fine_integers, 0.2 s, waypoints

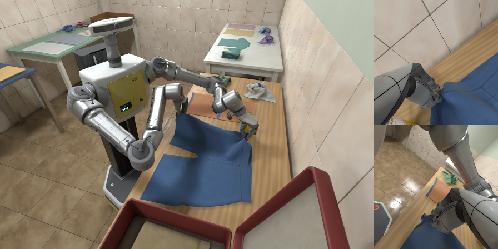R 311 188 141, 0 1 -100, -36 93 0, 0, tips 17 41 135, 26 53 135, 6 54 136, -11 51 131. L 695 280 104, -1 0 -100, -93 -37 1, 0, tips 17 -40 135, 25 -54 136, 3 -52 134, -11 -49 131. Base. Camera 935 -513 834, -49 59 -64, 77 63 0
31100,18772,14120,-5770,30835,75,0,1689,4076,13459,2565,5322,13545,617,5361,13567,-1104,5117,13110,69490,27990,10447,25941,-17643,-93,0,1673,-3989,13479,2547,-5404,13571,253,-5195,13420,-1118,-4912,13065,0,0,0

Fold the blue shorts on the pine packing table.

32103,16230,16163,-5785,30864,-5,0,2287,8560,10956,1833,2916,12241,514,3991,12770,-1105,5131,13180,70213,26223,11854,25944,-17646,-95,0,2314,-8422,11050,1888,-2918,12336,567,-4128,12806,-1101,-5141,13156,1,0,1
